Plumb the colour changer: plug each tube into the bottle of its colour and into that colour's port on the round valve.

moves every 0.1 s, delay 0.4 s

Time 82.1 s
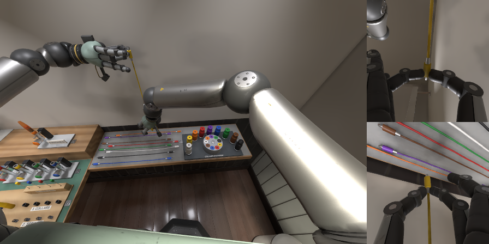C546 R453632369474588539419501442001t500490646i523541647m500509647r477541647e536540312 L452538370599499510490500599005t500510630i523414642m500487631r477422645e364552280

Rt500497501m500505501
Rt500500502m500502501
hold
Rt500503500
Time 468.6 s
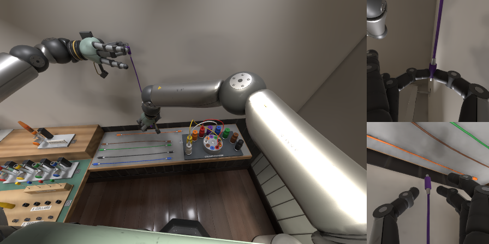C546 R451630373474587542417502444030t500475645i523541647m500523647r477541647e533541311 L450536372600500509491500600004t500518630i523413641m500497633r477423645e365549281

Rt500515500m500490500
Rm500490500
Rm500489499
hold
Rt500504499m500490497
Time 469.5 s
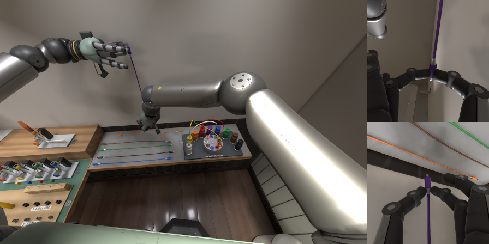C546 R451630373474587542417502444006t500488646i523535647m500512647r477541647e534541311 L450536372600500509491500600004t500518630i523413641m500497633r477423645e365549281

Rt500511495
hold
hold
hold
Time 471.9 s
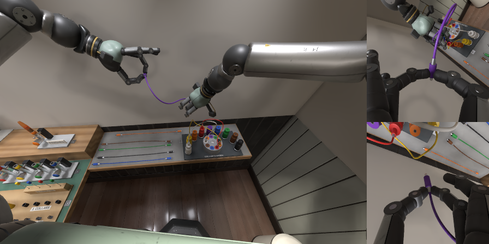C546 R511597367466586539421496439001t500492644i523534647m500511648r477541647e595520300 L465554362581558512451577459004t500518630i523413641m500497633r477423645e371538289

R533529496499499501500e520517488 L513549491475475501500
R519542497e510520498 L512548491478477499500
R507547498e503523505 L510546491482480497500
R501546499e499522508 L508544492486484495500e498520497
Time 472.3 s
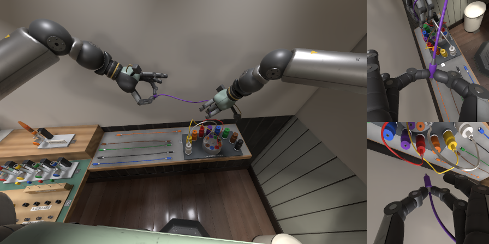C546 R534599365463585537422493437001t500492644i523534647m500511648r477541647e614524289 L471576358571569513477540411004t500518630i523413641m500497633r477423645e372543292

R499541499e497520509 L508540492493491493500e495519493
R500534498e497518508 L508535493499497493500
R500527498e498515506 L507529493501500493500
R500519499e498512505 L505523495501500493500
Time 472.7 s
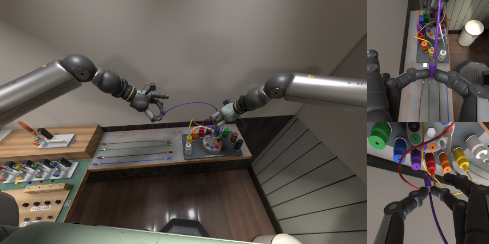C546 R541614364462585536423492437001t500492644i523534647m500511648r477541647e620532286 L476595354568572512505512401004t500518630i523413641m500497633r477423645e372551293

R500511499e497506504 L503513496501500495500
R500503499
L500499499
hold
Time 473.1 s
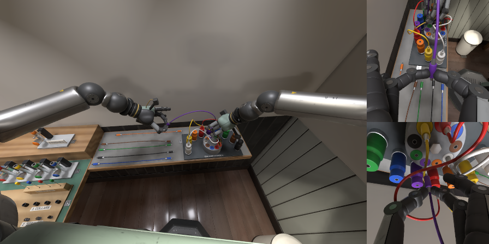C546 R541631364462585536423492437001t500492644i523534647m500511648r477541647e619540289 L480612352575565514514505401004t500518630i523413641m500497633r477423645e370559290

hold
hold
R500500499
R499500499
hold
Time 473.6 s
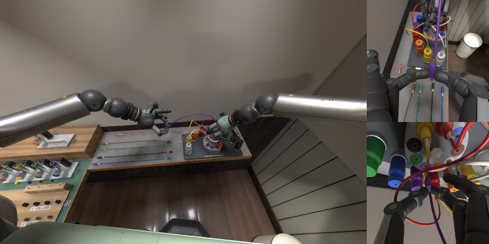C546 R541633364462585536423492437001t500492644i523534647m500511648r477541647e619541290 L480614351577563514514505401004t500518630i523413641m500497633r477423645e369561288

hold
hold
R501504500497500501500
R501509501495500502500
R500510500496500501500
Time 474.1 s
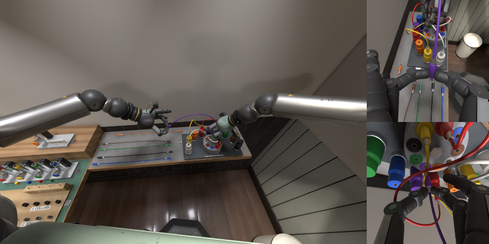C546 R541633365462585536423492437001t500492644i523534647m500511648r477541647e619541290 L480614351577563514514505401004t500518630i523413641m500497633r477423645e369561288

R500508499
R500506498
R500504498
R500503499
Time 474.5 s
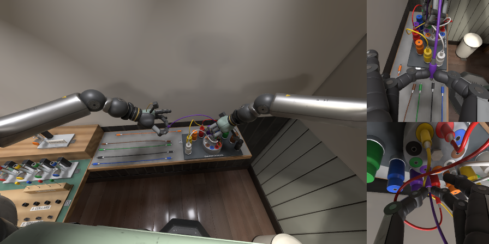C546 R541636365460586532423488437001t500492644i523534647m500511648r477541647e618542291 L480614351577563514514505401004t500518630i523413641m500497633r477423645e369561288

R500503500
R500503499
hold
R501503498
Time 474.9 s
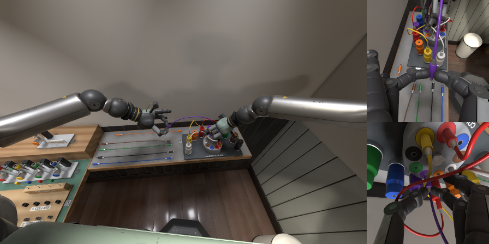C546 R541638365461586531423488437001t500492644i523534647m500511648r477541647e617544292 L480614351577563514514505401004t500518630i523413641m500497633r477423645e369561288

hold
hold
hold
R500501499
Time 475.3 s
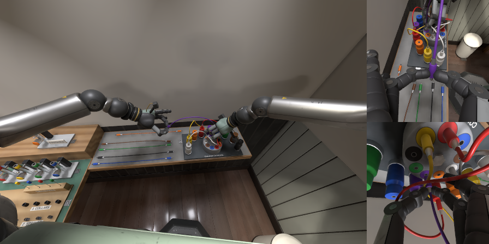C546 R541639365461586532423488437001t500493644i523534646m500511648r477541647e617544292 L480614351577563514514505401004t500518630i523413641m500497633r477423645e370561289

R500500499
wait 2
R500499498
hold
R500499499
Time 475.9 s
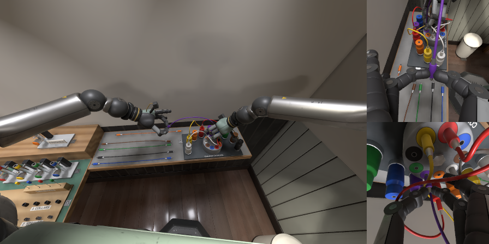C546 R541639365461586532423488437001t500493644i523534646m500511648r477541647e617544292 L480614351577563514514505401004t500518630i523413641m500497633r477423645e369561289

hold
hold
Rt500503499i500556492m500488495r500551490
Rt500507497i500560489m500482492r500553489
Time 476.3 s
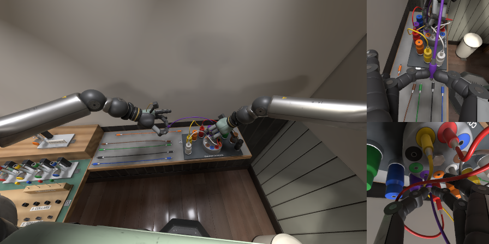C546 R541639365461586532423488437001t500493644i523534646m500511648r477541647e617544292 L480614351577563514514505401004t500518630i523413641m500497633r477423645e369561288

Ri500543491m500481491r500536492
Rt500508496i500510496r500505498
Ri500496503r500493504
Ri500494503r500493504
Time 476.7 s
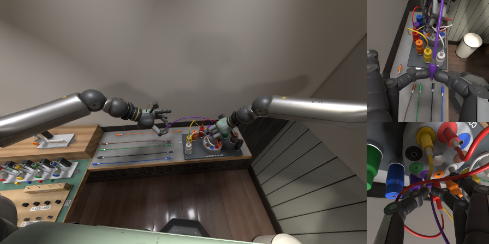C546 R541638365461586532423488437001t500492644i523560649m500511648r477567647e617544292 L480614351577563514514505401004t500518630i523413641m500497633r477423645e369561288

Ri500494503r500494503
hold
Rt500511495i500497501m500479490r500497501
Rt500513493i500498501m500475487
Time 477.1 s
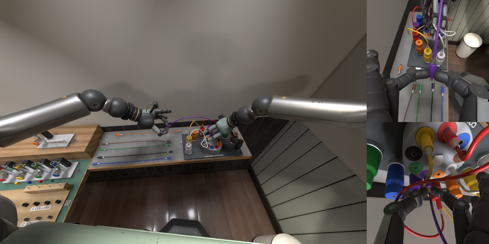C546 R541638365461586532423488437000t500492644i523584642m500510647r477584642e617544292 L480614351577563514514505401004t500518630i523413641m500497633r477423645e369561288

Rt500515492m500472485
Rt500516492m500472484
Rt500510496i500498501m500480491r500498501
Rt500508497i500499501m500483492r500499501
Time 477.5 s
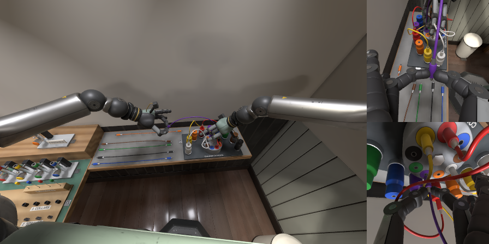C546 R541639365461586532423488437000t500492644i523579644m500510647r477579645e617544292 L480614351577563514514505401004t500518630i523413641m500497633r477423645e369561288

hold
Rt500511495m500479490
Rt500514493m500475487
Ri500501499r500500499
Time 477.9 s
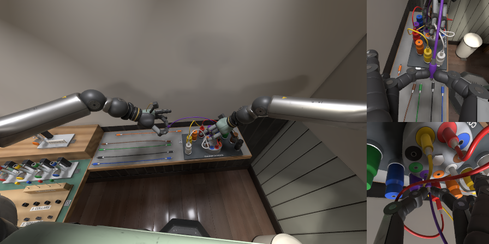C546 R541639365461586532423488437000t500492644i523577645m500510647r477578645e617544292 L480614351577563514514505401004t500518630i523413641m500497633r477423645e369561288

Ri500495502r500494502
Ri500486505r500487505
Rr500486505
Ri500486504r500489503
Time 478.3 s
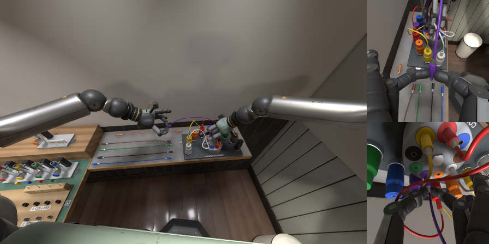C546 R541638365461586532423488437000t500492644i523577646m500509647r477577646e617544292 L480614351577563514514505401004t500518630i523413641m500497633r477423645e369561288

Ri500488503
Ri500490502r500495500
Ri500493501r500495500
hold
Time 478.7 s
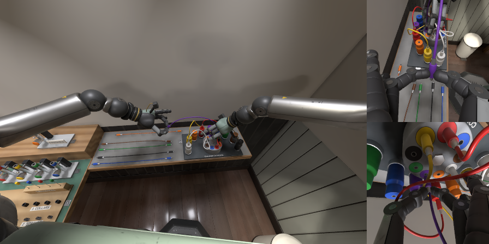C546 R541638365461586532423488437000t500492644i523565650m500509647r477565650e617544292 L480614351577563514514505401004t500518630i523413641m500497633r477423645e369561288

hold
hold
hold
hold
